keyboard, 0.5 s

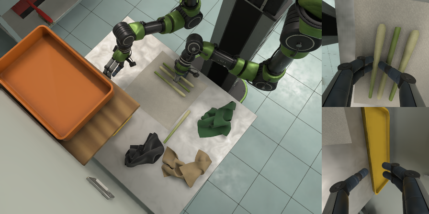R -238 1225 523, -50 64 -58, -42 -77 -49, 31, tips 0 -25 146, 12 23 147, -12 24 146. L 95 1301 545, 1 100 1, -62 2 -78, 9, tips 0 14 145, 12 -12 146, -12 -13 146. Base. Camera 2141, 0 96 28, 100 0 0

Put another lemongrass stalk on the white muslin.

L> a6 s7 x9
